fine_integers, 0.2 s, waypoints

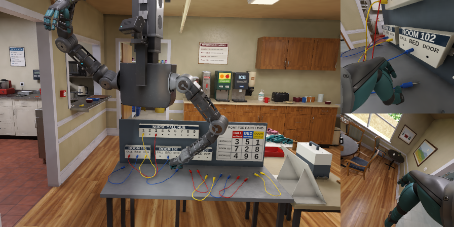R 470 -252 955, 0 0 -100, 100 0 0, 96, tips 15 -12 123, 21 106 124, 4 106 125, -13 107 122. L -239 150 39, -50 1 -87, 4 100 0, 15, tips 17 -26 106, 17 -68 107, 7 -43 74, -10 -40 66. Base. Camera 1507 545 812, -95 -25 -19, -26 97 3
47049,-25218,95485,-22213,-22216,-20,9600,1494,-1204,12306,2111,10565,12424,395,10633,12532,-1254,10668,12163,-23861,14998,3868,-477,-26220,-72,1477,1695,-2586,10601,1713,-6796,10747,658,-4329,7409,-1007,-4008,6595,0,0,0

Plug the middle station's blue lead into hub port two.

47013,-25239,95470,-22216,-22218,-14,9600,1492,-1200,12307,2112,10562,12425,393,10631,12533,-1256,10666,12164,-25835,14862,2068,-1163,-26200,-255,1450,1691,-2581,10601,1677,-6797,10737,658,-4331,7420,-1008,-4008,6605,-1,3,0
